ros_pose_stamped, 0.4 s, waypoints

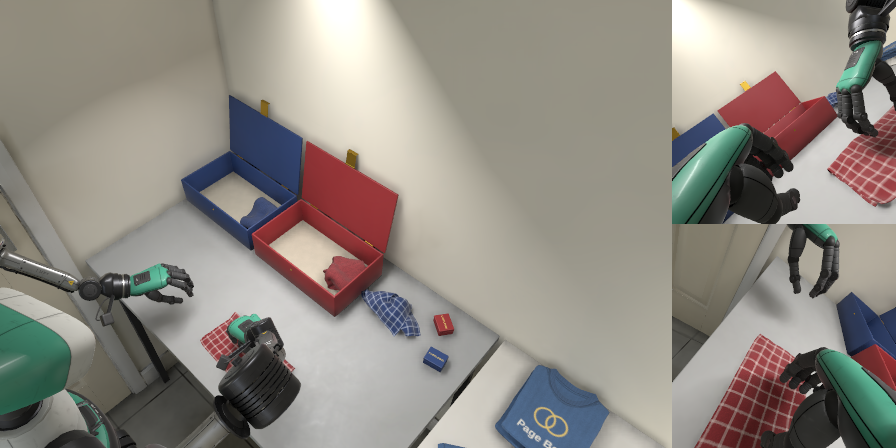R 466 26 48, 0 5 -100, 15 99 5, 60, tips 15 9 124, 21 84 125, 4 84 125, -13 85 121, -28 87 109. L 445 229 107, 48 -29 -83, -75 35 -56, 20, tips 15 -29 124, 21 -64 126, 4 -65 125, -13 -65 122, -28 -66 109. Base. Camera 135 -602 1205, 50 47 -73, 67 -74 -1
right_pose: {position: {x: 0.4656, y: 0.0258, z: 0.0484}, orientation: {x: 0.075, y: 0.997, z: 0.026, w: 0.000}}
right_gripper: {position: 0.0599}
right_thumb: {thumb_x: 0.0150, thumb_y: 0.0095, thumb_z: 0.1239}
right_index: {index_x: 0.0210, index_y: 0.0843, index_z: 0.1251}
right_middle: {middle_x: 0.0037, middle_y: 0.0844, middle_z: 0.1253}
right_ring: {ring_x: -0.0128, ring_y: 0.0849, ring_z: 0.1213}
right_little: {little_x: -0.0277, little_y: 0.0870, little_z: 0.1089}
left_pose: {position: {x: 0.4449, y: 0.2285, z: 0.1073}, orientation: {x: -0.507, y: 0.811, z: -0.262, w: 0.132}}
left_gripper: {position: 0.0202}
left_thumb: {thumb_x: 0.0149, thumb_y: -0.0292, thumb_z: 0.1241}
left_index: {index_x: 0.0210, index_y: -0.0641, index_z: 0.1256}
left_middle: {middle_x: 0.0040, middle_y: -0.0647, middle_z: 0.1253}
left_ring: {ring_x: -0.0126, ring_y: -0.0646, ring_z: 0.1216}
left_little: {little_x: -0.0277, little_y: -0.0665, little_z: 0.1092}
base: {forward: 0.0000, left: 0.0000, turn_left: 0.000}

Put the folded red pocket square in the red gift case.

right_pose: {position: {x: 0.4674, y: 0.0286, z: 0.0154}, orientation: {x: 0.034, y: 0.999, z: 0.015, w: -0.002}}
right_thumb: {thumb_x: 0.0151, thumb_y: 0.0096, thumb_z: 0.1239}
right_index: {index_x: 0.0209, index_y: 0.0845, index_z: 0.1251}
right_middle: {middle_x: 0.0038, middle_y: 0.0841, middle_z: 0.1253}
right_ring: {ring_x: -0.0127, ring_y: 0.0846, ring_z: 0.1213}
right_little: {little_x: -0.0276, little_y: 0.0871, little_z: 0.1088}
left_pose: {position: {x: 0.4495, y: 0.2335, z: 0.1071}, orientation: {x: -0.504, y: 0.816, z: -0.252, w: 0.133}}
left_gripper: {position: 0.0209}
left_thumb: {thumb_x: 0.0149, thumb_y: -0.0288, thumb_z: 0.1248}
left_index: {index_x: 0.0211, index_y: -0.0640, index_z: 0.1256}
left_middle: {middle_x: 0.0041, middle_y: -0.0652, middle_z: 0.1246}
left_ring: {ring_x: -0.0126, ring_y: -0.0646, ring_z: 0.1215}
left_little: {little_x: -0.0276, little_y: -0.0664, little_z: 0.1092}
base: {forward: 0.0001, left: -0.0001, turn_left: 0.000}
